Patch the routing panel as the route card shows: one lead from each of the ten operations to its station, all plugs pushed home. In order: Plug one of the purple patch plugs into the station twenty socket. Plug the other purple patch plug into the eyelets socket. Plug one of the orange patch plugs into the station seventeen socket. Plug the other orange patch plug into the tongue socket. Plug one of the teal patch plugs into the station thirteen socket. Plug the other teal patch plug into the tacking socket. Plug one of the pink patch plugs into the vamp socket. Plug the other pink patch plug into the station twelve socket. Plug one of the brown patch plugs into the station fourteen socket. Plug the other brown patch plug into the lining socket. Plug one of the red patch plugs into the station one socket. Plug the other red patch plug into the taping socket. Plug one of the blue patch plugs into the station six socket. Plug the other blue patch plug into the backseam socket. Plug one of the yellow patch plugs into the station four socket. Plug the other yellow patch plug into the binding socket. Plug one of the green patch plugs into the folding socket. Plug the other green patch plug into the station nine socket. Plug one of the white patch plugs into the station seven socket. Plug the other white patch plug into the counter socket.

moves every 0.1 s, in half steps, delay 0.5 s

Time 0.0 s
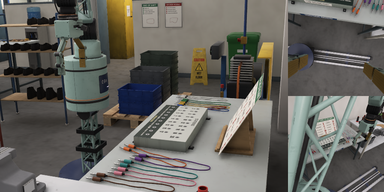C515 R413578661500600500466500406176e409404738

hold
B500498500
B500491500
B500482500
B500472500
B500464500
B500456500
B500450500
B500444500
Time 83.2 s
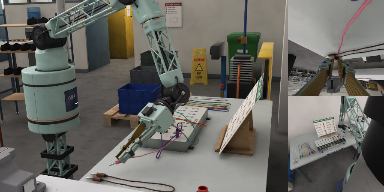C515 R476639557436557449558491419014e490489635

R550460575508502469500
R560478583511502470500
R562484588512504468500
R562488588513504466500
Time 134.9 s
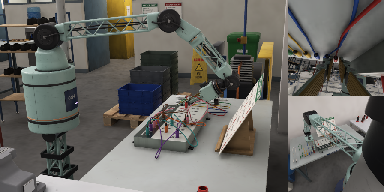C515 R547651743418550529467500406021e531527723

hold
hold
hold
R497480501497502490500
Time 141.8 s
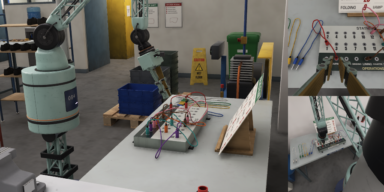C515 R525619712535593488451508413021e480423723

R549506573526504533500
R546514571526502532500
R544518570526502532500
R542522570526500532500
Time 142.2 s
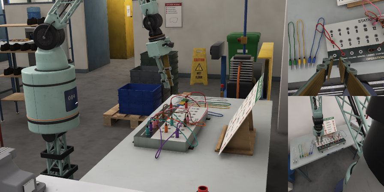C515 R530609719519598501440512421021e472416722

R540534563526500532500
R534546552526500532500
R527558540525500529500
R520566527523500528500
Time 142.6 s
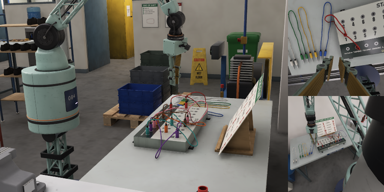C515 R539610734494599516435508424021e482424724

R514568514523502528500
R509572504523504528500
R504570500522504526500
R503564499520504521500
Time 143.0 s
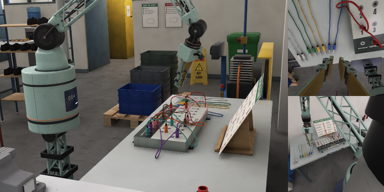C515 R547618746470591530434504425021e499444725

R503552499516504515500
R501538498510502508500
R500522500505502504500
R499510502
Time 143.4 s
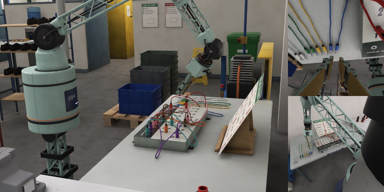C515 R550632749452577543433500425021e516471720

hold
hold
R497516503512504509500
R493530508522506521500
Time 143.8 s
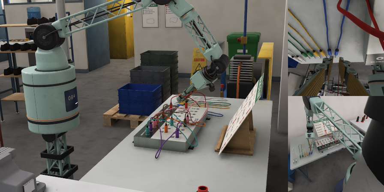C515 R550641749445567550433499426021e523492715

R491544507521506523500
R490538509518504515500
R492528505510502508500
R497520503
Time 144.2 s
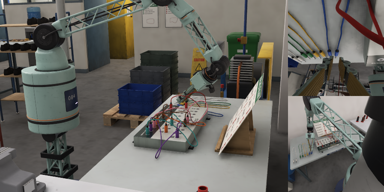C515 R550642749444564552432500427021e525496713

hold
hold
R498502499
R498500499500502500479
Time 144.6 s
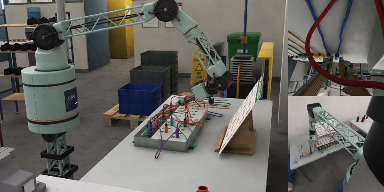C515 R549650751439551560430500428021e528512710

hold
hold
hold
hold
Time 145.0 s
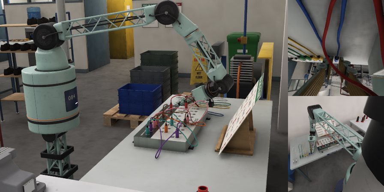C515 R548651751438550561430500429021e529516709

hold
hold
hold
R501476503496496494500
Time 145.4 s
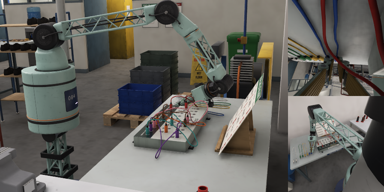C515 R548651751439550561429500429014e529516709

R500448504490494488500
R498426506484492481500
R498420506483492478500
R498416506483490478500
R498416506483490476500
R499416504484490475500
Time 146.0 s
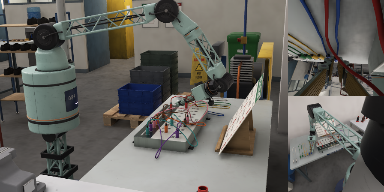C515 R548648751439552560430501428014e528513709

R498416495484490475500
R500418483485494473500
R504428463485496473500
R507442443484500470500
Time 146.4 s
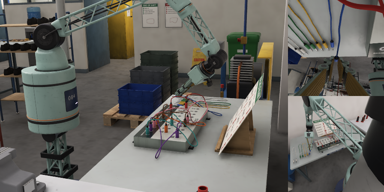C515 R548629753448570549435504425014e518477718

R510462429482502469500
R510476423482502469500
R513486417480502469500
R513490417480502469500
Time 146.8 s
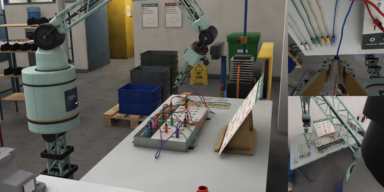C515 R547614750461583540439508421014e507456722

R512490419479502466500
R512492419478504468500
R509492420477504470500
R511494421475502469500
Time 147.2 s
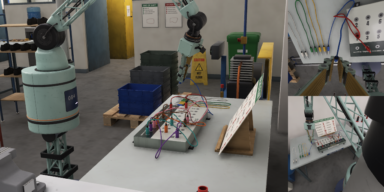C515 R550606735482594530440514421014e493437718

R510496423475502469500
R510498423475502471500
R513506421474502473500
R512516425471502474500
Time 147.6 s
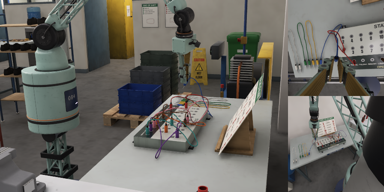C515 R552604715508598516442518420014e480424712

R509546437469498475500
R502576451467494479500
R498588471470494482500
R495576496474492490500
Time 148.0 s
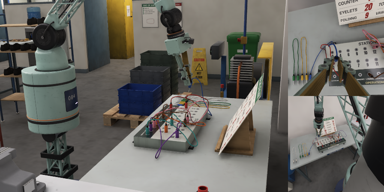C515 R555603698529596500445517418014e474419709

R496558505481494495500
R499544504489498500500
R499524504
hold
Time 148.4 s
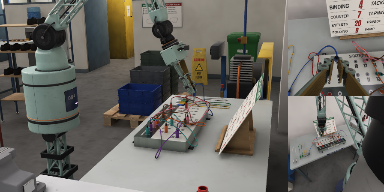C515 R556616687543588483451507413014e484429709

hold
hold
R500514500
R500528500
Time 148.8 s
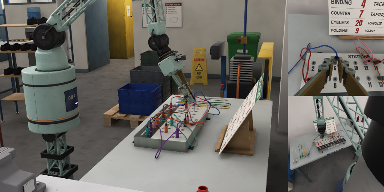C515 R556625688546586476454500411014e492437712

R502530501
R500524500
R498520499
R500522500
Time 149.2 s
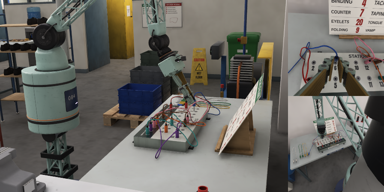C515 R556626688546586476453500411014e493438712

R499522502
R499526502
R500524500
R500528500
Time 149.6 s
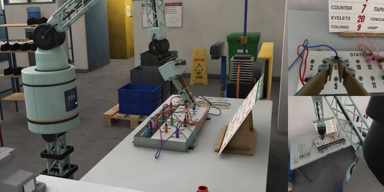C515 R556631688546586476453500412014e497442711

R500524500
R500516500
R500506500
R500500500
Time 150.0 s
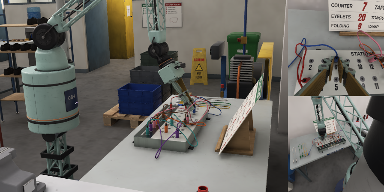C515 R556635688547585475453500412014e499446711

R500498500
hold
hold
R500498500500500500510
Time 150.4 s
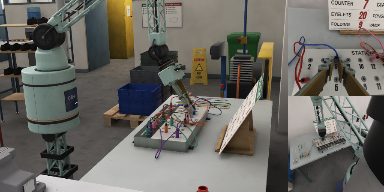C515 R556637688547585476453500412014e501448711

R500498500500500500507
hold
hold
R497488503501502503500
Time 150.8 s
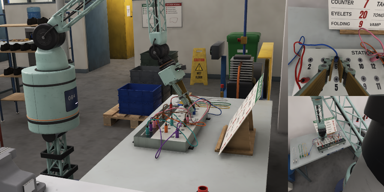C515 R556637688546586476454501411014e501448711

R486464508505502504500
R484434509514506508500
R488412504524510511500
R496402509530512518500
